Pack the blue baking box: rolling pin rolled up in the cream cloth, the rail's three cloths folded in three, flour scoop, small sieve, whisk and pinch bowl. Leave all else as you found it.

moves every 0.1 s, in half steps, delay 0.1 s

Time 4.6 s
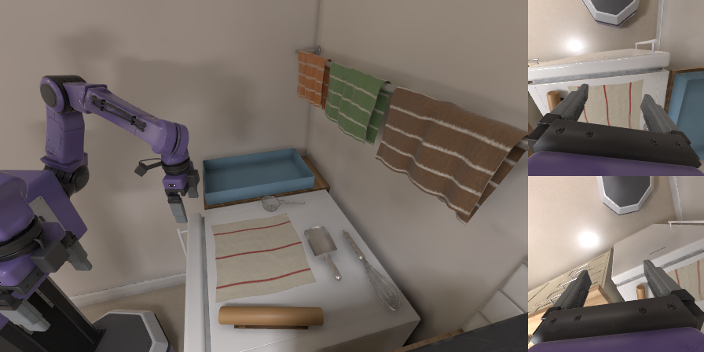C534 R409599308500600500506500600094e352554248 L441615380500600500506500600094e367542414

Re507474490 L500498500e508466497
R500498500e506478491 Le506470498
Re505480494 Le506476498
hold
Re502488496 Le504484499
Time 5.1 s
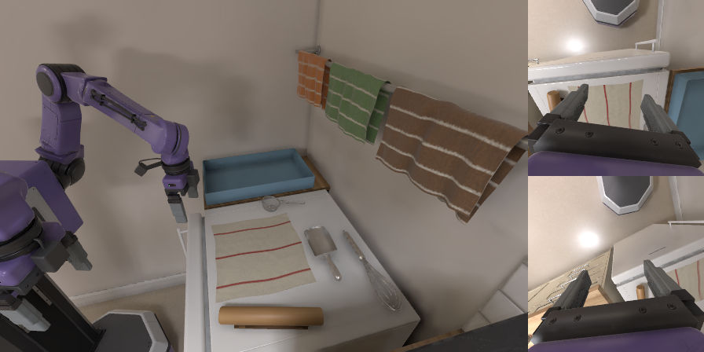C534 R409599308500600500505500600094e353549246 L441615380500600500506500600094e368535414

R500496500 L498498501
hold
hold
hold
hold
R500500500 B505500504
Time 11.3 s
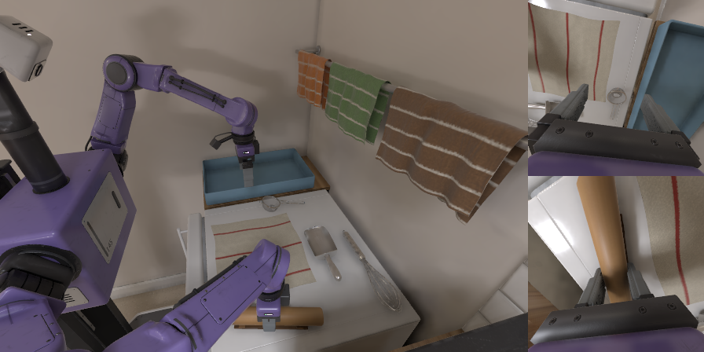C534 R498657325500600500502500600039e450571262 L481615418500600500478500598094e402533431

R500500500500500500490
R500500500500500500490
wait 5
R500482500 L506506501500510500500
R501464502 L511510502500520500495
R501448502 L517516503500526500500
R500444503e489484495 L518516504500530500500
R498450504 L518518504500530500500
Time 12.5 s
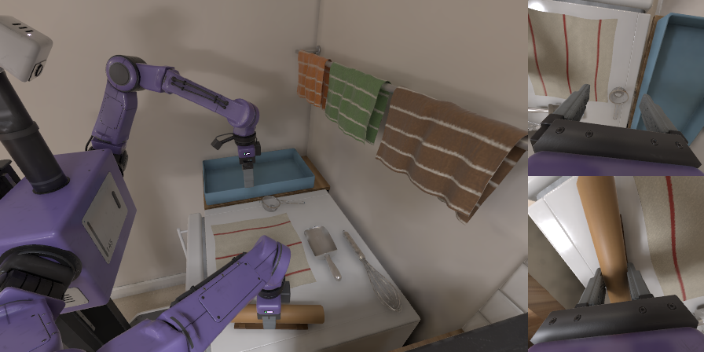C534 R498653325500600500502500600039e449569262 L482616418500600500486500599089e403534432

R499460506500498500500 L520516503500532500495
R499472508500486500500 L520518503500532500500
R499480513500472500500 L520516503500532500500
R498486521500460500500 L521518505500532500500
R498488528500456500500 L520516503499530498495
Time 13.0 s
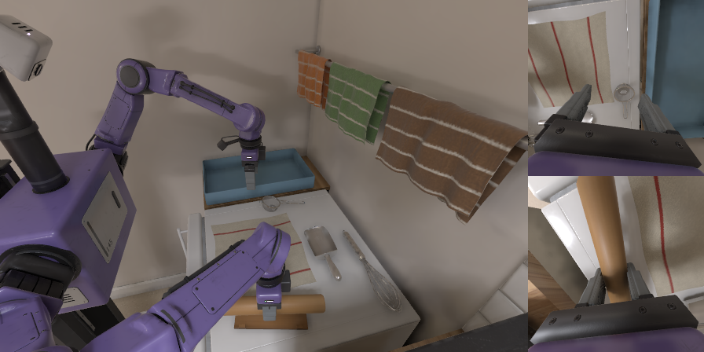C534 R498645326500600500496500600039e448567262 L486620419500600500508500600084e408538434

R499490537500454500500 L520516503499530498500
R500490544500454500500e520504528 L520516503500530500500
R500492552500454500500e522506531 L518518504502532499500
R498494556500456500500e524508534 L518518504502532499495
R498494560500454500500 L520518503500532500500
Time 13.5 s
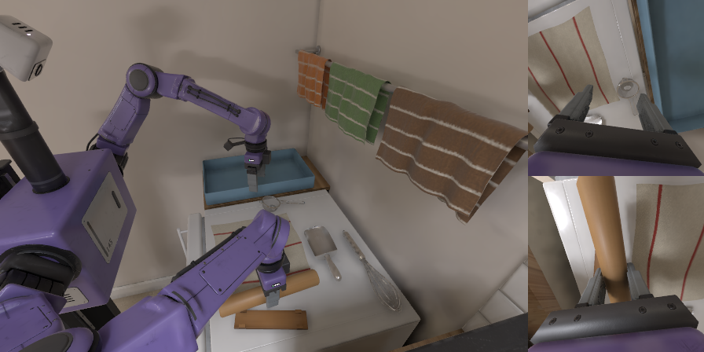C534 R498643333500600500465500594039e451568266 L490623420500600500529500596079e412541437

R498494563500454500500 L520516503500532500500
R497494566500454500500 L520516503500530500500
R499494564502454499500 L520516503500530500496
R498496563502454499500 L520516503499530498500
R498494560502454499500 L520518503499532498497
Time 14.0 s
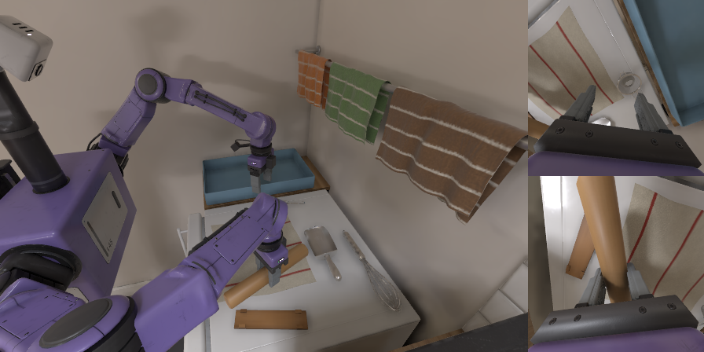C534 R498643345500600500437500578039e456568275 L494626420500600500549500587070e416545439

R497496558500454500500e520514542 L518516504500532500500
R498496556500456500500 L518518504500532500500
R497500551500456500500 L520516503500532500500
R496502547500458500500 L520518503500530500495
R495504545500458500500 L520516503500530500500
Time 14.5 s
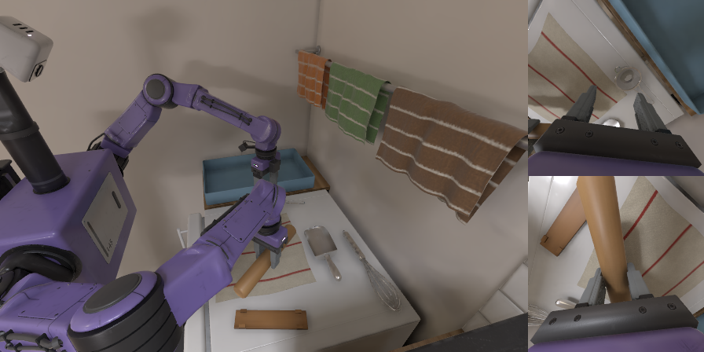C534 R497642357500600500416500555039e460570284 L498630421500600500567500574067e420550441

R495506545500460500500 L518518502500530500500
R497508544502460499500 L520516503499532498500
R497514544502460499500e515524531 L520518503499532498495
R497516541502460499500 L520516503502532499500
R496520542500460500500 L518516502502532499500
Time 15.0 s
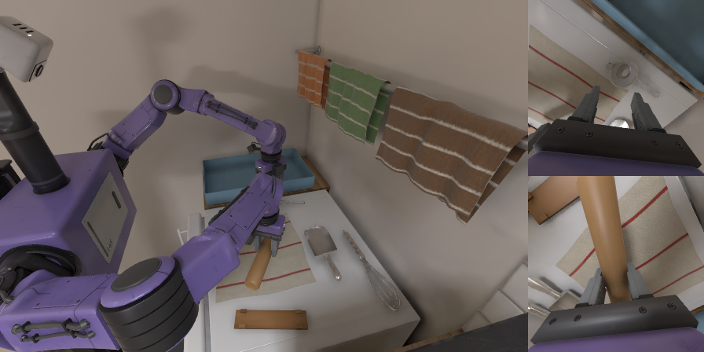C534 R497644366500600500404500529039e462573291 L502633422500600500581500558057e424555442

R496520540500460500500 L518516502500530500500
R496522540500460500500 L520516503500530500495
R494524541500460500500 L518518504500530500500
R494526541502460499500 L520518503500532500500
R495528538502460499500e509532530 L518518502500532500500
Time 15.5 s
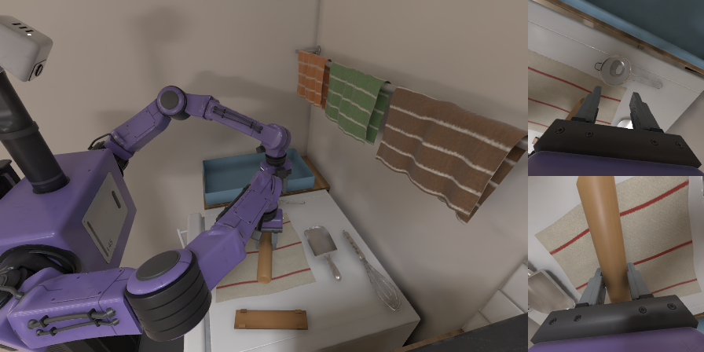C534 R496648374500600500400500501039e465578298 L506637422500600500592500540052e427560442

R495528535502462499500e509534530 L520516503500530500500
R496520525500472500500 L514512502499522498500
L506506501499512498497
L501500502499504498497
hold
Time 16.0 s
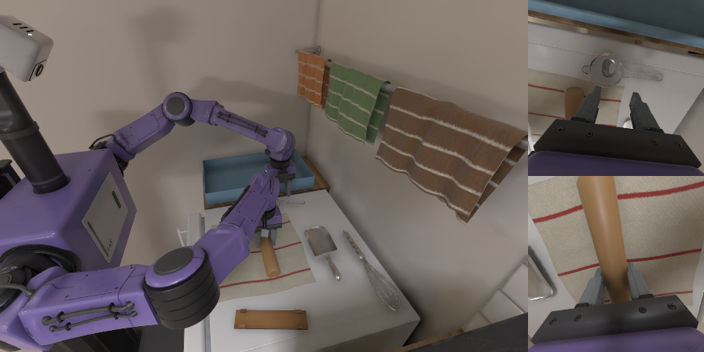C534 R495653380500600500402500479039e466583303 L509640423500600500597500523049e430564442

hold
hold
L500500500
hold
hold
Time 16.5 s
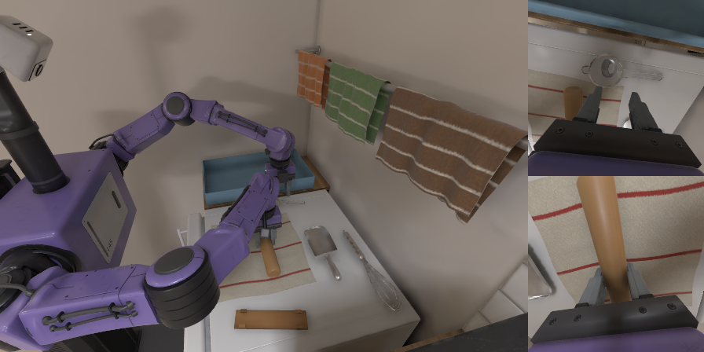C534 R495653380500600500402500478039e466583303 L509640423500600499597500522049e429564442

R497506500
R493516497
R490524497
R490524497
R492516499
R494508499
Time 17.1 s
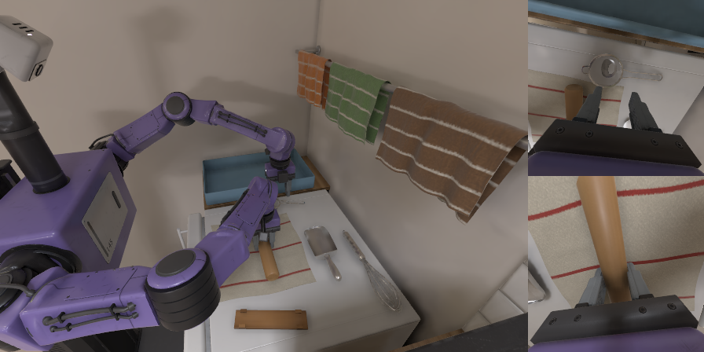C534 R494657380500600500402500478039e466584302 L509640423500600499597500522049e429564442

hold
hold
hold
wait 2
R500500500500500500519
hold
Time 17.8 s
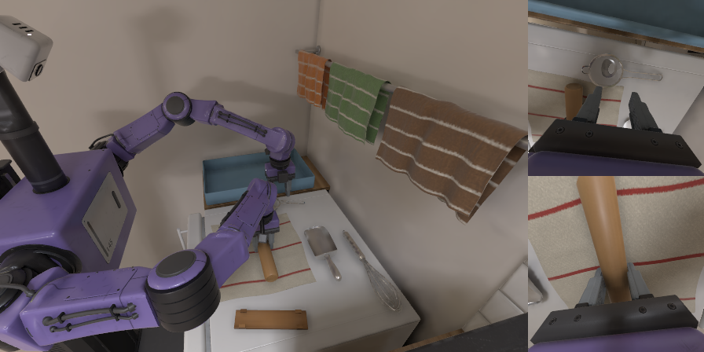C534 R494658380500600500402500478040e466585302 L509640423500600499597500522049e429564442

hold
hold
R500488500
R500466500
R502444499
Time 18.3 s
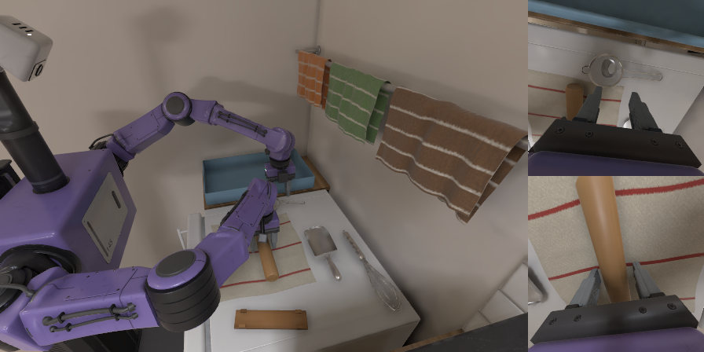C534 R494657380500600500402500478058e466585302 L509640423500600499597500522049e429564442

R503432498e494472495
R511438492500500500494 L499500498502500499497
R528456480 L500504497502500499497
R550474467500500500492 L503508493
R573486451 L503512490
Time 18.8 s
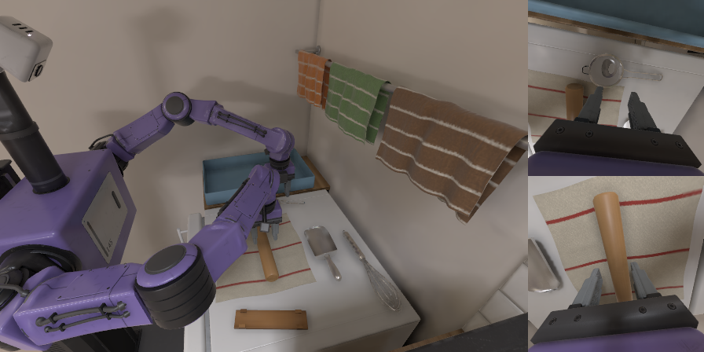C534 R496646378500600500402500478046e465580301 L509640423501600500597499522046e429564442

R588494440500500500494 L505518487500500500495
R593496437e505518487 L504524482
R585502440e506526488 L505530479501500502497
R572508449 L504536475
R559520456500500500495 L506540471500500500497
